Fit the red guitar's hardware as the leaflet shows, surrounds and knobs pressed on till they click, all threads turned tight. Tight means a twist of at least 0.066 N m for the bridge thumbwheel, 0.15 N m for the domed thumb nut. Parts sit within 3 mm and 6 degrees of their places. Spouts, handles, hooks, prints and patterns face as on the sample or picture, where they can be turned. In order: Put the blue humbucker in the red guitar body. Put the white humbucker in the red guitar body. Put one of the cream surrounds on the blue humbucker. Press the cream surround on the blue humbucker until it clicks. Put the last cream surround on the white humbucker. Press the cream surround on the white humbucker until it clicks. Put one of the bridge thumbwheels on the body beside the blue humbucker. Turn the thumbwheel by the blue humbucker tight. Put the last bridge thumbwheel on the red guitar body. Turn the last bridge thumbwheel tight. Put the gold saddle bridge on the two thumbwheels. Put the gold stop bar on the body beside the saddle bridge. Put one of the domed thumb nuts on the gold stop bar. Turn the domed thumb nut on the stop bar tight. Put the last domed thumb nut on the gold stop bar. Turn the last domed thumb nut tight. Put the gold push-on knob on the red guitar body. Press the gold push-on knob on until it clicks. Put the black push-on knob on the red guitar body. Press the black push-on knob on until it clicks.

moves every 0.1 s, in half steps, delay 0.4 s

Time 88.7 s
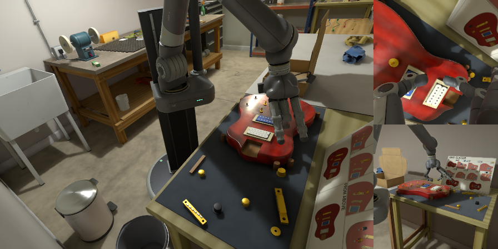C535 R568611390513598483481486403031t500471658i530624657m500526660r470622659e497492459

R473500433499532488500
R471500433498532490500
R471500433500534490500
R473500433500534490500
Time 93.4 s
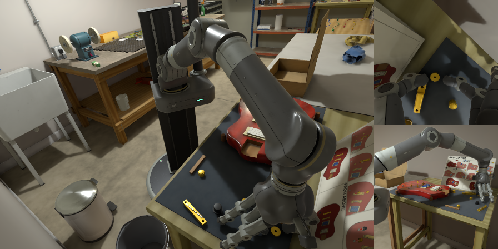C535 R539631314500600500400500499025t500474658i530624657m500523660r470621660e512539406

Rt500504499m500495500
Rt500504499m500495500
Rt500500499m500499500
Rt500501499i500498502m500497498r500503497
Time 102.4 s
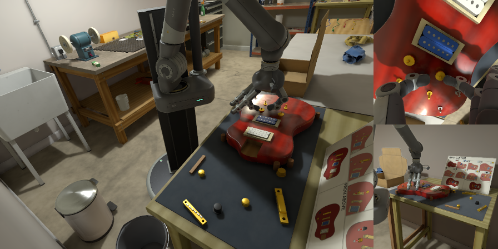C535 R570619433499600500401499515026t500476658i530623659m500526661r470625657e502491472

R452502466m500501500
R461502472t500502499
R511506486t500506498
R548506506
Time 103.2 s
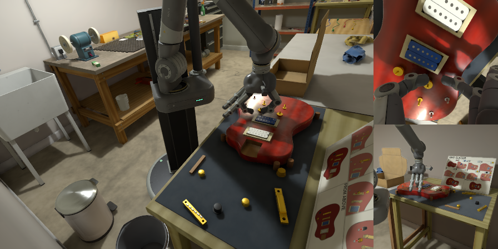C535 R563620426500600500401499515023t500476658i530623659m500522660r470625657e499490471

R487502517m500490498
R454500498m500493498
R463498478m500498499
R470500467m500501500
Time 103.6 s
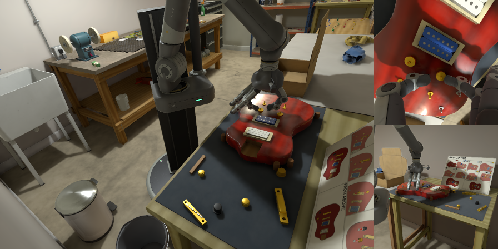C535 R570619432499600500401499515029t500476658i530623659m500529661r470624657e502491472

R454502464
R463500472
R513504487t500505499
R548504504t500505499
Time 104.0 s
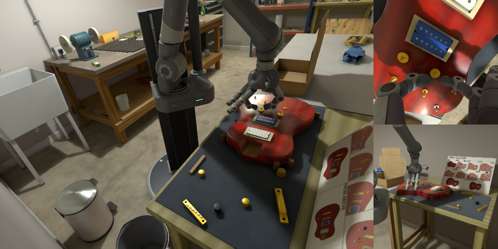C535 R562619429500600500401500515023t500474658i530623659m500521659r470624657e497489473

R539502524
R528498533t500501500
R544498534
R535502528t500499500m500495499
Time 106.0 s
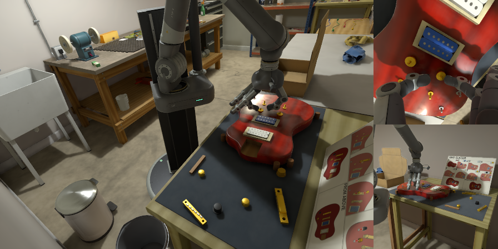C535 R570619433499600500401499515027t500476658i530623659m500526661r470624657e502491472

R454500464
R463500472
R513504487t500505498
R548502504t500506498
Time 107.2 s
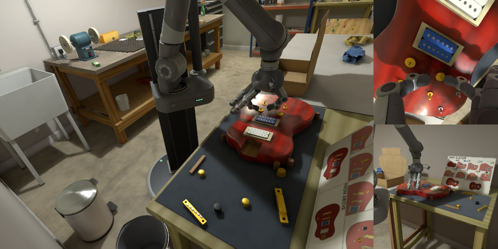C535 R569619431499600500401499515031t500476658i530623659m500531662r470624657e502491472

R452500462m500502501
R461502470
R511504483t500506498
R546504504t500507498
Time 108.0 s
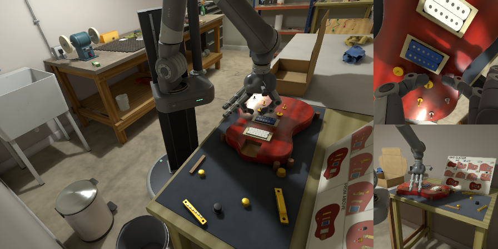C535 R563620426499600500401499515022t500476658i530623659m500522660r470624657e499490471

R489506520m500489497
R456502500m500490497
R463498478m500496499
R487500473m500500501
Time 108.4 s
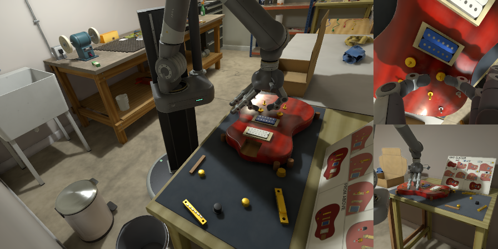C535 R569619432499600500401499515031t500476658i530623659m500531662r470624657e502491472

R499502484m500502501
R500498496502494504500
R502496500502484506500
R502498498502478510500
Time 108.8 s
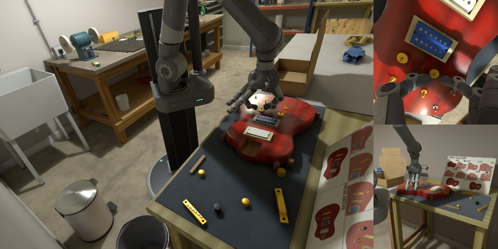C535 R563619430500600500401500515021t500476658i530623659m500520659r470624657e498490472

R502498498503476512500
R502498500504480508500
hold
hold
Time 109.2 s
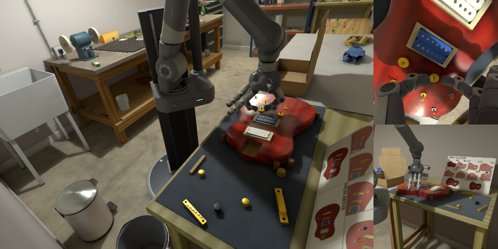C535 R563619429495600501400495505023t500476658i530623659m500522660r470624657e500490471

hold
hold
hold
hold
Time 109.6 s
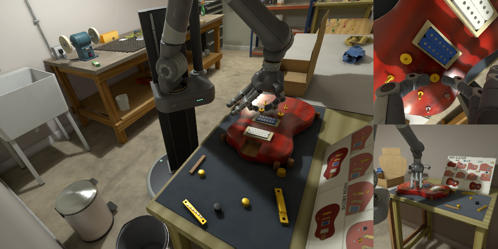C535 R563619429491600502400491496023t500476658i530623659m500522660r470624657e502491470

hold
R500498502500494500500t500505500i500502498m500495500
R502498502500490500500
R502500502500492500500t500505500m500495500
Rt500499500m500495500
Rm500495500
R498500500500504500500t500502498i500502498m500496497
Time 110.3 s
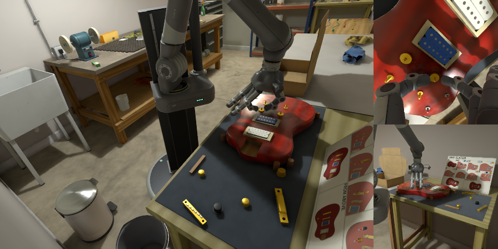C535 R564618429491600502401491492017t500478658i530622659m500519660r470624657e502491470

R500500500498522500500t500508496i500499501m500489493r500496503
R502500500496542500500t500513493i500495504m500482488r500493506
R500498502496550500500t500513493i500492506m500480487r500493506
R500498502496550502500t500514493i500492506m500478487r500492506
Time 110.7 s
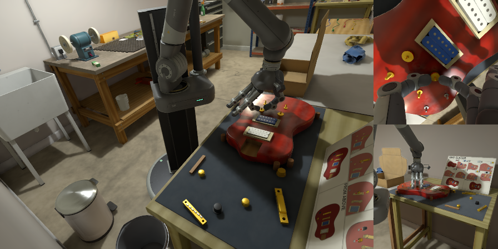C535 R564619430491600502401491491014t500478658i530622660m500515661r470624657e502491470

R500500502496552502500i500492506r500492506
R500500500496548500500t500515492i500492505r500492506
R500500500498530500500i500493504r500492505
hold
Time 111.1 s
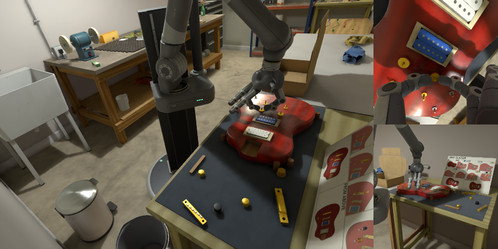C535 R564619430492600502403491522013t500479658i530615665m500516660r470618663e502491471

Ri500494503r500497502
Ri500493504r500495502
Rt500511494i500496502m500483490r500496502
R498498500t500504498i500502499m500494497r500499500
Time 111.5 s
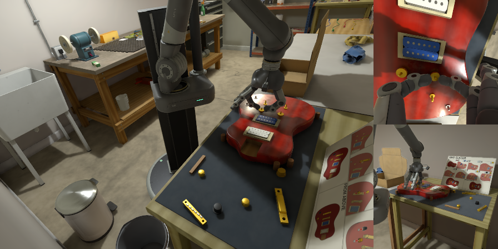C535 R564619430492600502413492548013t500479658i530606671m500516661r470607671e503491471

Rt500499500i500505497m500501500r500504498
Rt500498500m500502500
Rt500496500m500504500r500502499
Rt500495500m500505500
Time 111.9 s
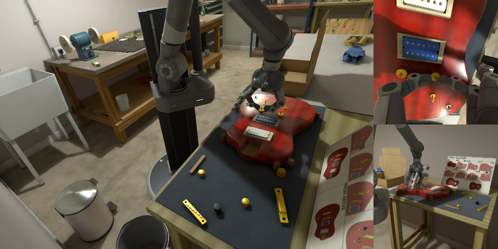C535 R564618430492600502412492547013t500479659i530601674m500516661r470602673e503491471

Rt500495500i500510494m500507500r500509494
Ri500514491r500514490
Rt500499499i500515489m500503499r500513490
R500496500t500502499i500510492m500499499r500510492
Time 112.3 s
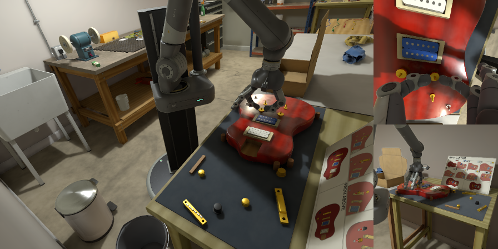C535 R564618430491600502413492548018t500476659i530605671m500518661r470606671e502491471

R492478492498498500500i500506495r500507495
R483460477496496498500t500502500i500503497
R464464456494488494500
R449480436490478490500i500502498r500500499
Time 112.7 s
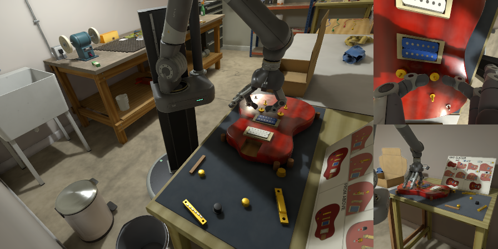C535 R564618430491600502413492548027t500473658i530621660m500524660r470620661e502491472

R441490425489476487500i500505496
R438496423486476489500r500503497
R440500423486474491500i500502498r500503497
R442500423486474493500r500503497
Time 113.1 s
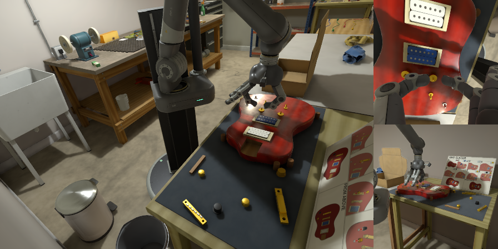C535 R558612423495600498409496541024t500475657i530621661m500523660r470623658e493488473

R442498423486476495500r500503497
R439498425486476497500r500503497
R439500425486476499500r500503497
R442500423488476499500r500503497
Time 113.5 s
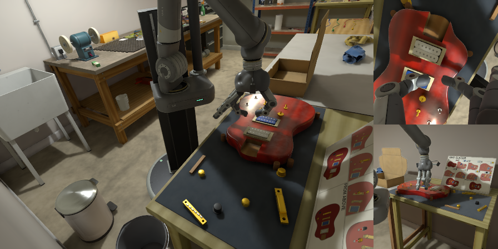C535 R543611403506599487402508520024t500475658i530625657m500523660r470620661e486487474

R442500421488476501500r500507494
R440500421488476503500
R440500423490476506500r500507493
R442498423490476506500r500503497
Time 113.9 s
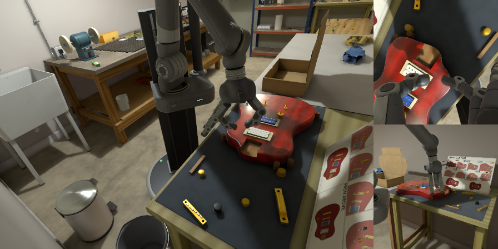C535 R532611388510597480401511502024t500475658i530624657m500523660r470618663e484487471

R442500423490476506500r500502498
R442500423492476508500r500503498e516512459
R442500423492476510500r500504496
R444500423491476512500r500502498
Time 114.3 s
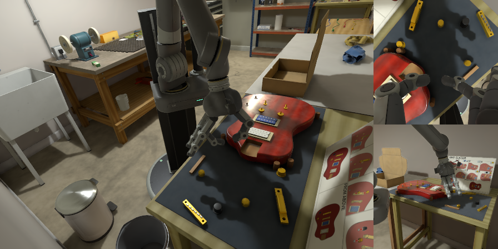C535 R517610368512596474402507480024t500475658i530624657m500523660r470622659e486489464

R442502423493478514500
R444504423493478514500
R445516425495478514500
R449528432495478516500
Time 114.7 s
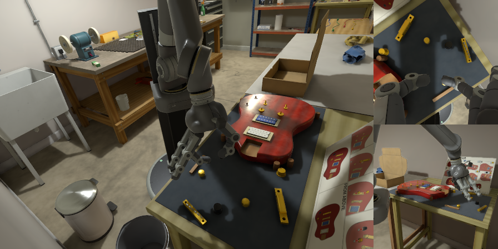C535 R504611350511595471408499462024t500475658i530624657m500523660r470625657e489492454

R468544456497482514500
R489552483498488510500
R500536498
hold
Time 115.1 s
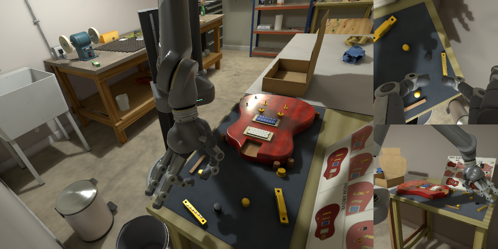C535 R493613336506595470415489448024t500475658i530624657m500523660r470625656e490498440

R500500502
R500500502500500500500
hold
hold
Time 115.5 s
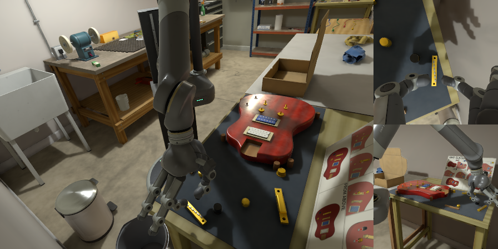C535 R490622332503595469420484442024t500475658i530624657m500523660r470625657e491501435

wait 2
R502512496512500505500
R502524490526502511500
R505532486529502513500
R503530488527502513500
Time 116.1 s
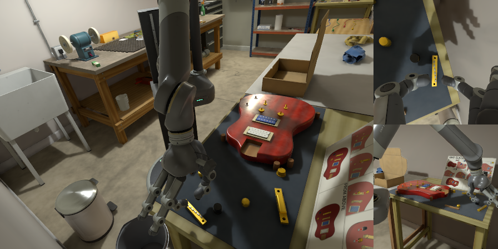C535 R490622332503595469420484442024t500475658i530624657m500523660r470625657e491501435

R502522492520500509500
R502516494510500504500
R500508498
hold
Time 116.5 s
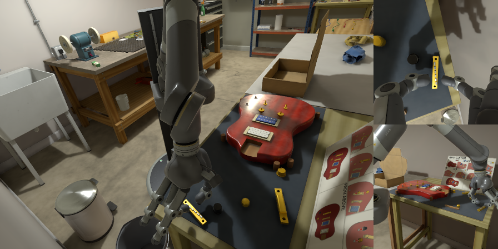C535 R490628330494599489421488440024t500475658i530624657m500523660r470625657e498511424

hold
Rt500504500m500496500
Rt500505500m500495500
Rm500495500
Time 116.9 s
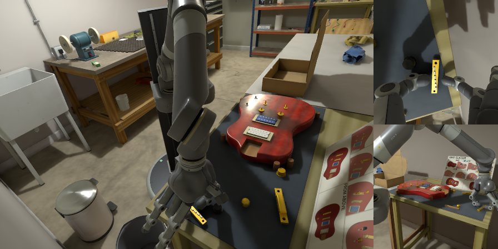C535 R490630329492599493421489440024t500475658i530624657m500523660r470625657e499514421

Rt500504500m500495500
Rm500495500
Rt500503500m500495500
Rt500504500m500495500
Rt500504500m500499500
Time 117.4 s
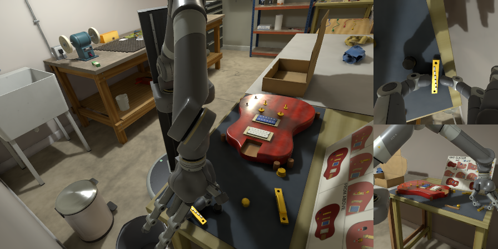C535 R490630329492599493421489440014t500480658i530624657m500518660r470625657e499514421

Rt500500499m500498499r500499501
Rt500501498i500496503m500495497r500495504
Ri500493506r500493506
Rt500503499i500492506m500495498r500493506
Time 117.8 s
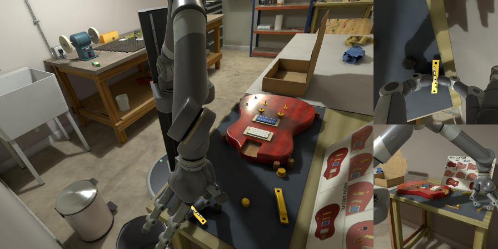C535 R490630329492599493421489440007t500483658i530624657m500514661r470625657e499514421

Ri500492506r500492506
Ri500492506r500493505
Ri500493505r500495504
R500496500r500495504
R500470502
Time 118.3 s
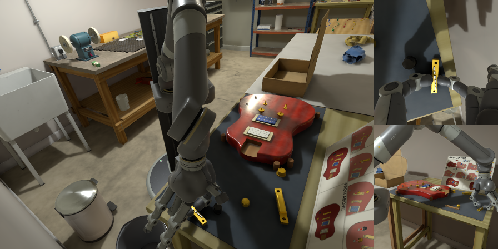C535 R490630329492599493421489440007t500482658i530616664m500513660r470617664e499514421

R502440504498498498500t500504498i500498501m500494497r500499500
R513422519492494492500i500496502m500493497
R526422535489492487500t500505497i500494504r500498501
R543440556487492487500i500492504m500492496r500492504
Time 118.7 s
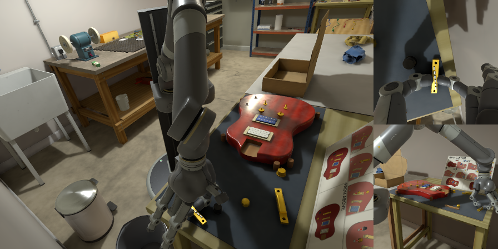C535 R490629329492599493421490440006t500482658i530609669m500512660r470611668e499513422

R557466569489494487500t500506497i500492504m500491495r500492505
R565486575490492490500i500494503r500492505
R564496577492492492500i500496502r500492504
R564498577494494492500i500497502r500495502
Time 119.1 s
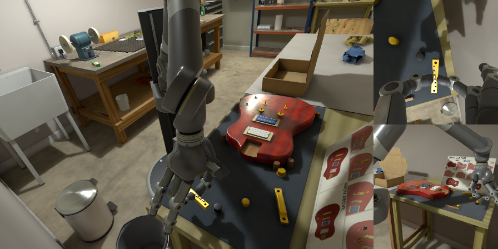C535 R496612337500599485423490437006t500483658i530603672m500512660r470607670e494501437

R564498577494494494500
R564500577496492496500i500498501r500498501
R564500577498492498500
R565500575500492498500
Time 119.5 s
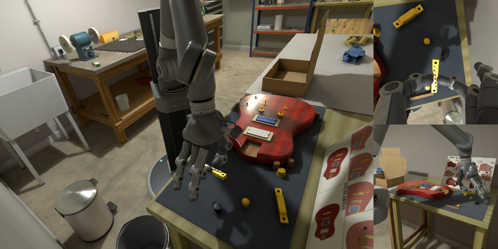C535 R509610352508597479426491434006t500483658i530597675m500512660r470598675e491493453

R565500575500492498500
R565500575502494500500
R567500575504494502500
R567500575506492504500
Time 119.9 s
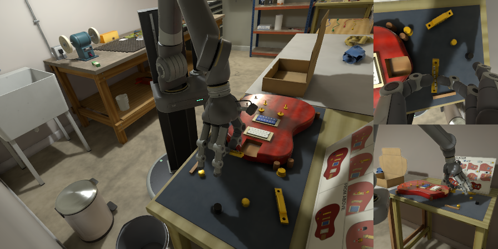C535 R524610369511596476429491430006t500483658i530595676m500512660r470595676e488489465

R565500575506492504500
R565498575508494504500
R567498575510494506500
R569500573512492509500
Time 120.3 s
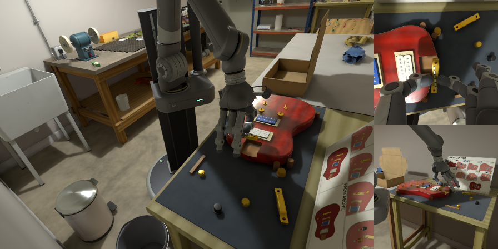C535 R540610388511597478434491425006t500483658i530595676m500512660r470595676e487488471

R567500573514492509500
R567500573516494509500
R565502571516494511500
R555506561514494509500
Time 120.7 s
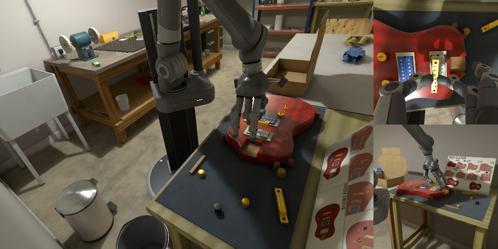C535 R555610405507599485438492422006t500483658i530595676m500512660r470595676e490488472

R540510546510496506500
R521506525
hold
hold
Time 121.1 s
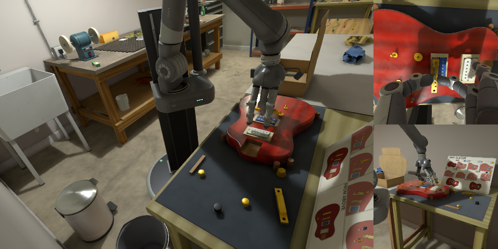C535 R568610419501600494442496419006t500483658i530595676m500512660r470595676e499490470

hold
hold
hold
hold
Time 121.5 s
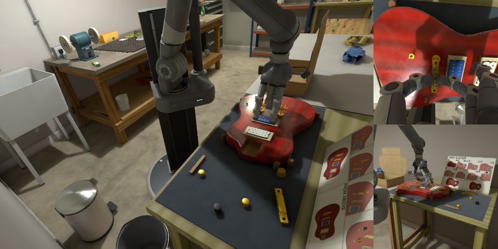C535 R572612424498600497443497418006t500483658i530595676m500512660r470595676e501491470

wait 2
R498500500
R498504500
R498506500502498500500
R498506500
R498504500
R498506502
